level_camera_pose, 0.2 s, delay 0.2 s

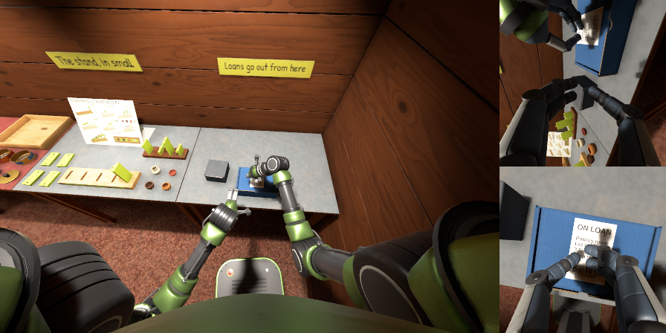R 31 773 461, -7 93 37, 98 0 18, 6, tips 0 -12 145, 12 11 147, -12 11 147. L -71 720 325, 7 50 86, -5 87 -49, 15, tips 0 17 145, 12 -15 146, -12 -16 147. Base. Head -3 56. Camera 1685, 0 83 56, 100 0 0
R508693365493593537598500518006t500500500i500500500m500500500 L482680331507550586495587451015t500500500i500500500m500500500 B500500500 E500500

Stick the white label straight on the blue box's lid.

R507697358493593537598500518007
